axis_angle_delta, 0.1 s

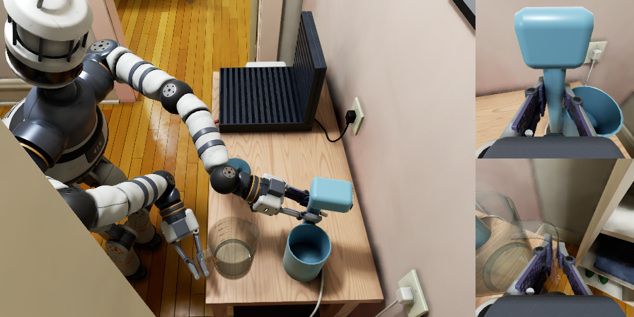R 490 -237 812, 60 -58 -54, -72 -70 -5, 9. L 723 -49 906, 94 10 -33, 11 -99 0, 28. Camera 667 -494 1654, -18 58 -80, 96 29 0

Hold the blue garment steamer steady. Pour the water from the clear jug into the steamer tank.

right position: 0.2 -0.3 0.7; rotation: 0.15 -0.40 0.91 0.1; gripper: 0.0
left gripper: 0.0
